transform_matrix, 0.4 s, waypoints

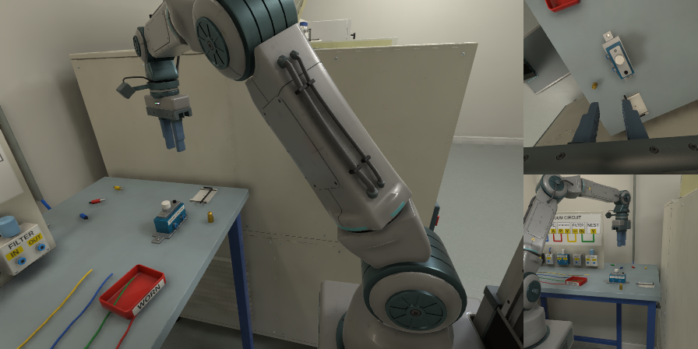R 533 -275 228, 0 1 -100, 90 -43 -1, 30. Base. Camera 184 312 453, 20 -87 -44, -98 -20 -5
matrix: 0.435 0.901 -0.004 0.533 0.901 -0.435 0.007 -0.275 0.004 -0.006 -1.000 0.228; gripper: 0.030
base: 0.000 0.000 0.000

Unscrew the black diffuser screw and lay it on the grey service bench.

matrix: 0.804 0.594 0.000 0.571 0.594 -0.804 0.004 -0.283 0.003 -0.003 -1.000 0.140
